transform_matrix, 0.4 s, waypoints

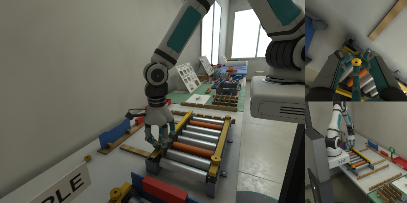R 435 331 102, 0 0 -100, -29 -96 0, 22, tips 0 -18 146, 17 -5 147, 12 16 146, -11 16 146, -17 -6 147. Base. Camera 191 740 421, 51 -80 -31, -85 -51 -8
matrix: 0.957 -0.290 0.001 0.435 -0.290 -0.957 0.005 0.331 -0.001 -0.005 -1.000 0.102; gripper: 0.022; thumb: 0.000 -0.018 0.146; index: 0.017 -0.005 0.147; middle: 0.012 0.016 0.146; ring: -0.011 0.016 0.146; little: -0.017 -0.006 0.147
base: 0.000 0.000 0.000

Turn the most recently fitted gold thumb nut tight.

matrix: 0.823 -0.568 0.000 0.434 -0.568 -0.823 0.004 0.330 -0.002 -0.003 -1.000 0.103; gripper: 0.007; thumb: 0.000 -0.005 0.140; index: 0.000 0.000 0.136; middle: 0.001 0.002 0.136; ring: -0.002 0.000 0.136; little: -0.001 0.002 0.137
